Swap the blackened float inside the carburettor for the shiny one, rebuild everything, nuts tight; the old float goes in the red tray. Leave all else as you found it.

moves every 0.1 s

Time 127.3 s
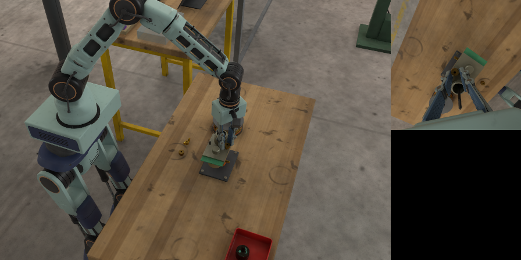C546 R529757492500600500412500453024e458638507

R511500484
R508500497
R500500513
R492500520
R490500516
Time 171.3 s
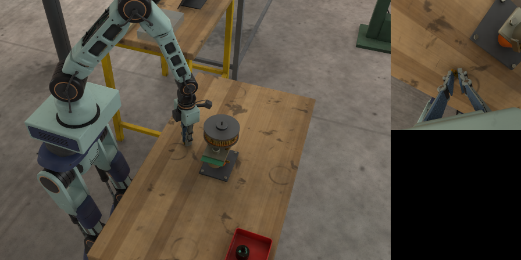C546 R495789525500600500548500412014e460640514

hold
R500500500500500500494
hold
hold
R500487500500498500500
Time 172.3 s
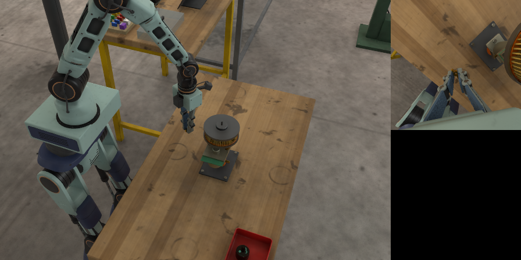C546 R496768523501600500568499427013e444628509

R510452492500476501500
R514452490500476501500
R517455487500476500500
R520456485500476500500
R523459482500476500500
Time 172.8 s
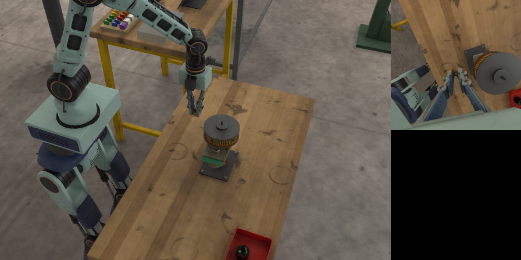C546 R504742517500600500593499463013e432623506

R526463479500476500500
R530469475500477500500
R533475473500477500500
R532488473500479500500
R530500475500483500500
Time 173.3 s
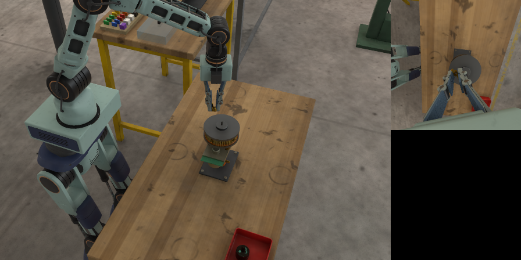C546 R518727506500600500600500502013e438626500

R521512483500489500500
R510519492
R503514498499499499500
R500505500
hold
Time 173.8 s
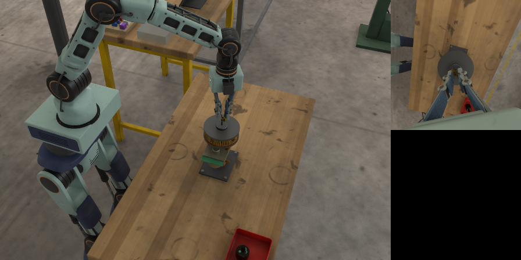C546 R525733500500600500599500516013e444630497

hold
hold
hold
R499502501
R499504501
R500504500
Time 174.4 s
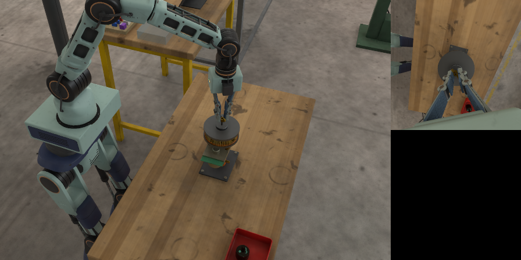C546 R525734500500600500599500516013e444630497

R500504500
R500505500
R500506500
R500505500
R500506501501500500500
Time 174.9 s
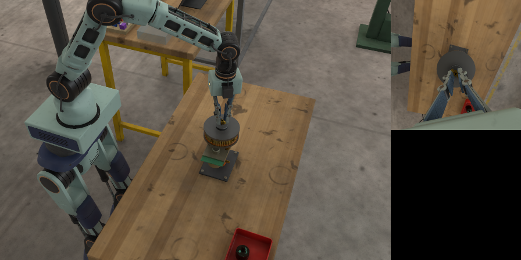C546 R525736500500600500599500516013e445631496

R500505501
hold
hold
R500501501500522500500
R500501500500545500500
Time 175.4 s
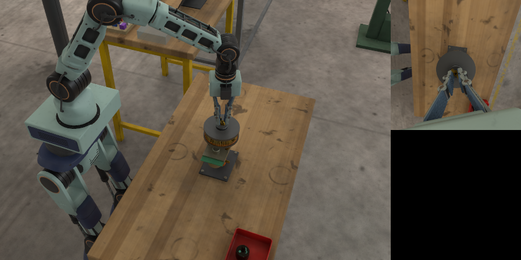C546 R525737500500600500600500494013e445631497

R501501500500554500500
R501501500500555500500
R501501500500555500500
R501501500500554501500
R501501500500554501500
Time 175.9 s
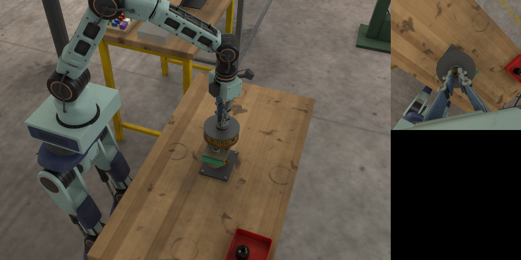C546 R525737499500600501548500412013e446630502

R501501500499554500500
R500501500499554500500
R500501500500551500500
R500501500500531500500
R501501500500512500500
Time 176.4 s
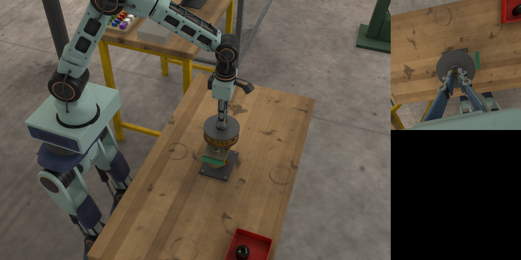C546 R525737499500600500472500404013e446630507

hold
hold
R501501500500500500510
hold
hold
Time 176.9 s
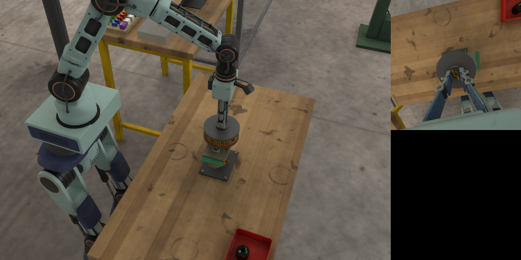C546 R525738499500600500471500404024e446630507

R500500500
R500499500
R500494500
R500489499
R503487494
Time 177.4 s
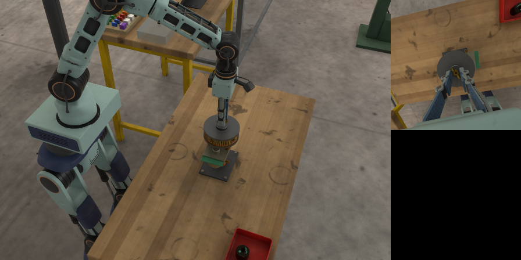C546 R525735499501600500471500404024e445629507

R506488488500500500477
R507493485
R507498486
R505504491
R502509498
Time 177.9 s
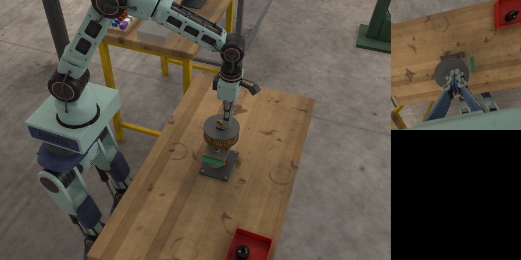C546 R529733493500600500471500404000e448631505

R500512501
R498512501
R490508501
R481503503
R477499506
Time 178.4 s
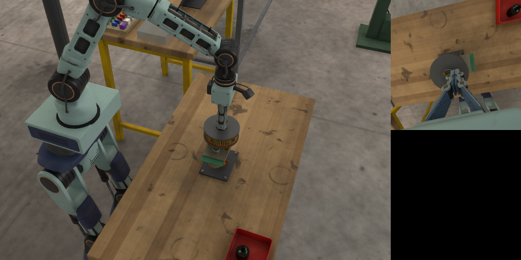C546 R525737494501600500471500404000e446630505

R479499511
R489500517
R498500521500500501500
R501500515
R501500507
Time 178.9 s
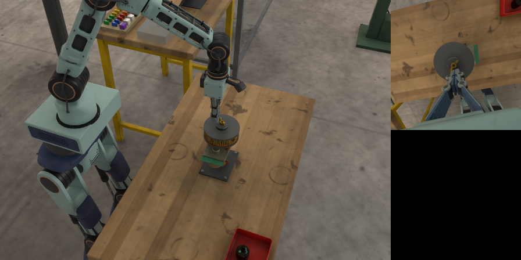C546 R519737502500600500471500404000e441627508

hold
hold
hold
R505500509
R511500516
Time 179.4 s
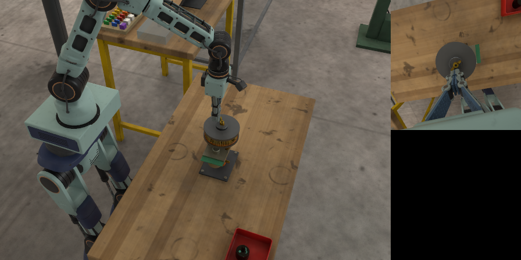C546 R521737504500600500471500404000e442627508

R518501513
R522501502
R523500493
R522500489
R512501483
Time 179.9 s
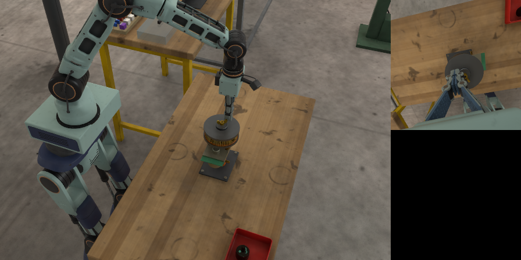C546 R531737503500600500471500404000e450632508

R501501477
R493500475
R489500476
R483500488
R478500499
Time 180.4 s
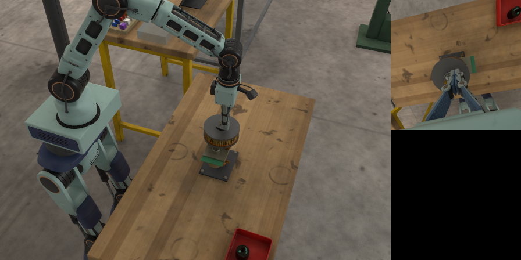C546 R526737493501600500471501404000e448631505

R476500507
R476500511
R487500518
R499500523
R507500524
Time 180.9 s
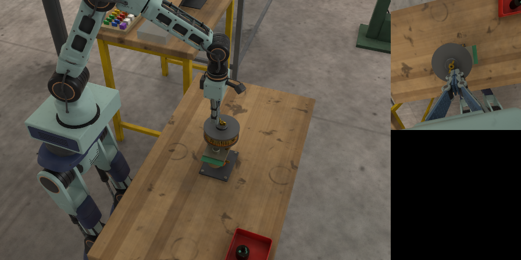C546 R519737501500600500471500404000e441627507

R512500524
R518500513
R522501501
R524501493
R522500489
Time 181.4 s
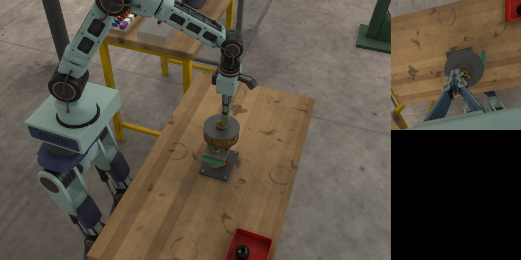C546 R530738504500600500471500404000e449631508

R512500483
R501500477
R494500475
R489500476
R482500486
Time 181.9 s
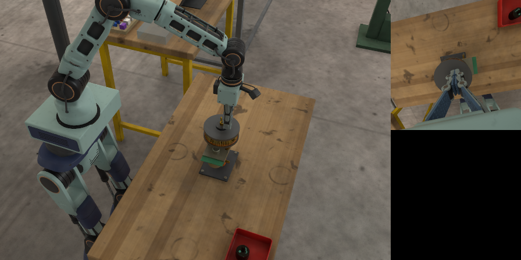C546 R529738494500600500471500404000e450632505

R477500499
R476500507
R477500511
R489500517
R499501523
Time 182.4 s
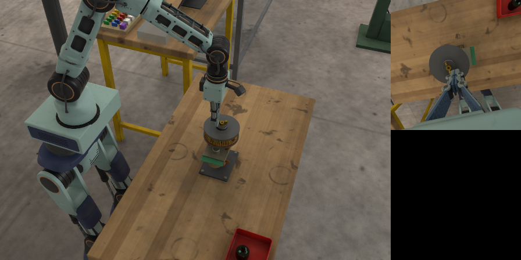C546 R519738498501600500471500404000e441627506

R507501525
R511500524
R517500513
R522501501
R524500494
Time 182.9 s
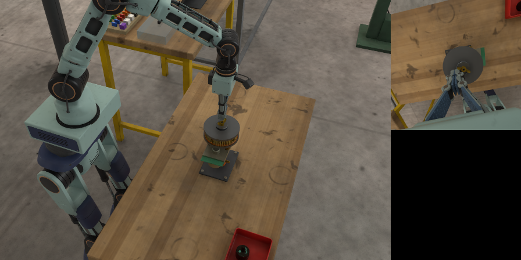C546 R527738506500600500471500404000e447630509

R523500489
R512501482
R501501477
R493500475
R488500476
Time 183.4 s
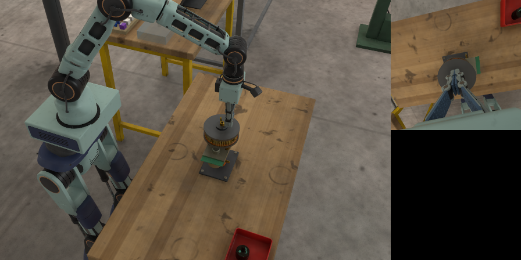C546 R530738495500600500471500404000e451633505

R482500486
R478500499
R477500507
R478500511
R487499518
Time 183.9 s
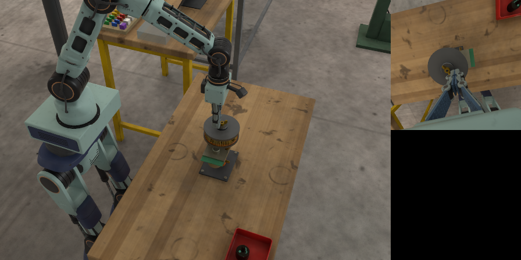C546 R519738496501600500471500404000e442628506

R498500523
R507500525
R512500523
R518500513
R522501501
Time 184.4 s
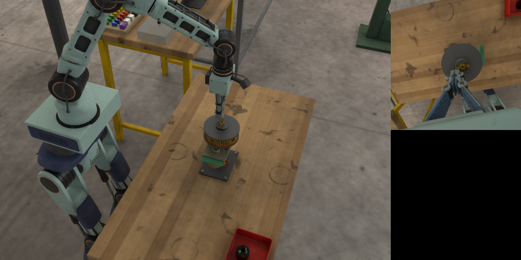C546 R524738506500600500471500404000e445629509

R524501494
R523500491
R513494493
R502489496500500500532
R493487496
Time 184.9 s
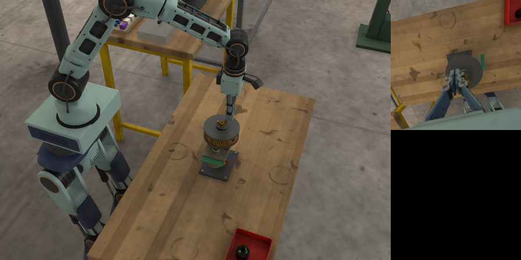C546 R532736503500600500471500404001e451633507

R488490493
R485495491
R486498492
R491500496500500500500
hold
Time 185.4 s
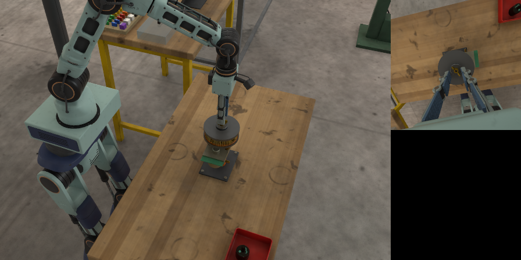C546 R525733500500600500471500404032e445629507

hold
hold
R500505500500493500500
R500511500500488500500
R500514499500491500500
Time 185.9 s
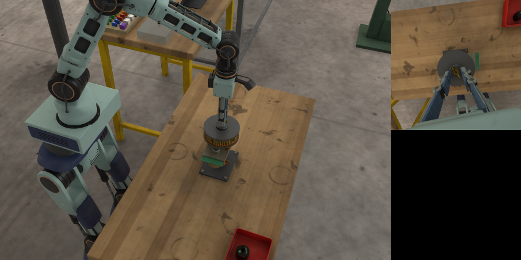C546 R525736500500600500481500402032e445629506

R500512500500497500477
R500506500
R500502500
R500500500
hold
hold
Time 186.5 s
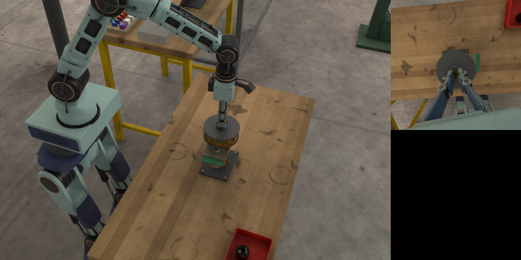C546 R525738499500600500482500402014e447630506

R500500500500504500494
R500500500500524500500
R500500500500546500500
R500500500500557500500
R500500500500558500500
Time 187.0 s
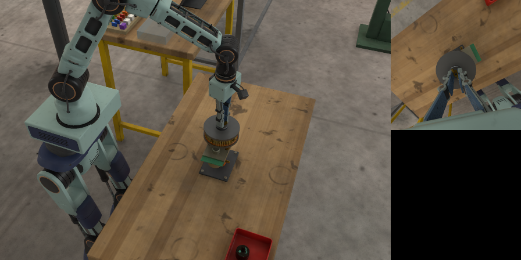C546 R525738499500600500432500427013e447630509

R500500501499560500500
R501500501499556500500
R501500501500534500500
R501500501500512500500
hold
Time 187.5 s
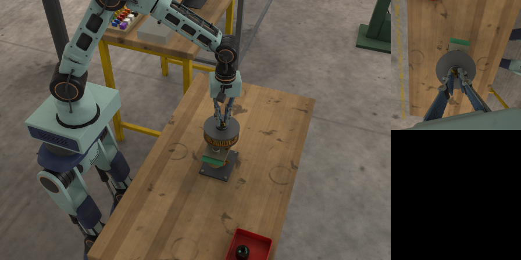C546 R525738499500600500400500493013e447630513

hold
R501500501500516500500
R501500501500529500500
R501500501500521500500
hold
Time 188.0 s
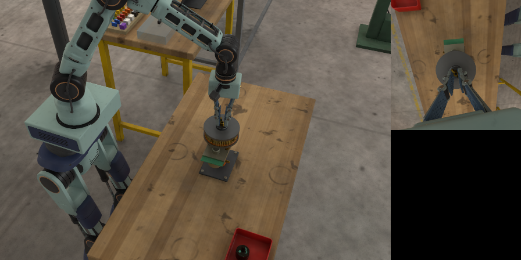C546 R525738499500600500402500520013e448631515

hold
R501500501500501500518
hold
hold
hold
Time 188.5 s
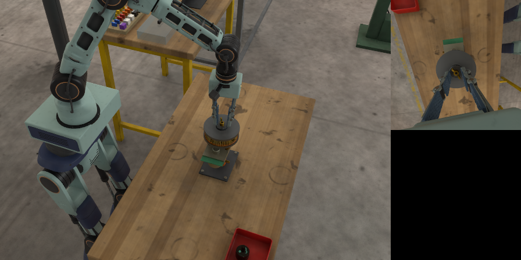C546 R525738500500600500402500522032e448631515

R500498499
R500488499
R498477501
R493468507
R486465513
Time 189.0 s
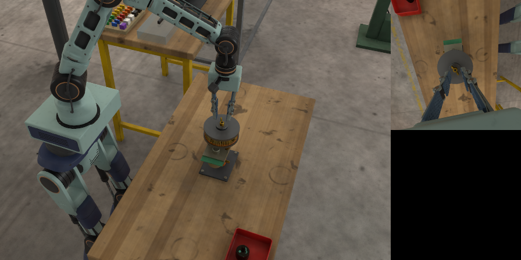C546 R524730501500600500402500522032e444628515

R478467520500499500500
R472472526500499500540
R470478528500500500540
R471483528500500501540
R476493522500500501540
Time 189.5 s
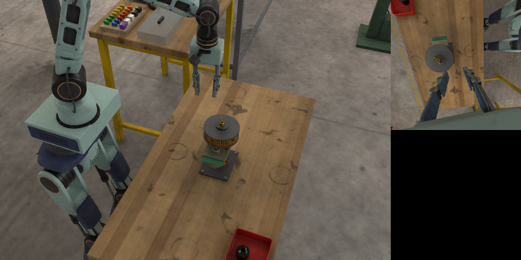C546 R510715514501600500402501521052e425621516

R484503515500500501538
R493505507
R498502502
R500500500
hold
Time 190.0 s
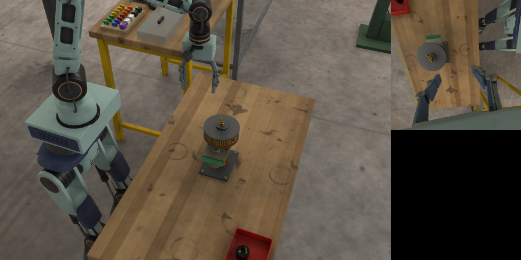C546 R505716518500600499402500521090e422620516

hold
hold
hold
hold
hold
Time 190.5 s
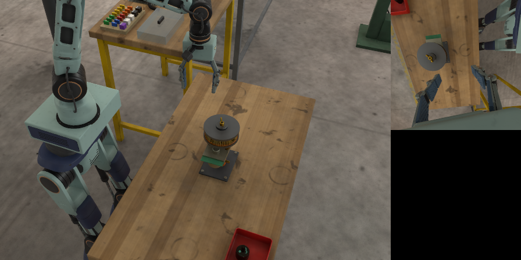C546 R505716518500600500402500521090e422620516

done
